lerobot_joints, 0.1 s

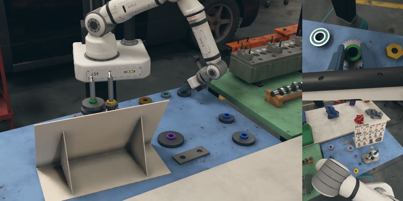R joints -54 56 97 15 73 9, 247 355 31, -61 -42 -67, -57 82 0, 30. Torso joints 493. Base. Camera 1887 -135 902, -86 18 -48, 19 98 2
{"j1.pos": -54.4, "j2.pos": 56.1, "j3.pos": 97.3, "j4.pos": 14.8, "j5.pos": 73.2, "j6.pos": 9.0, "grip.pos": 27, "t1.pos": 492.9, "forward.pos": 0.0, "left.pos": 0.0, "turn_left.pos": 0.0}

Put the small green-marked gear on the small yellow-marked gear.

{"j1.pos": -54.1, "j2.pos": 54.4, "j3.pos": 97.9, "j4.pos": 14.6, "j5.pos": 74.3, "j6.pos": 9.2, "grip.pos": 15, "t1.pos": 493.0, "forward.pos": 0.0, "left.pos": 0.0, "turn_left.pos": 0.0}
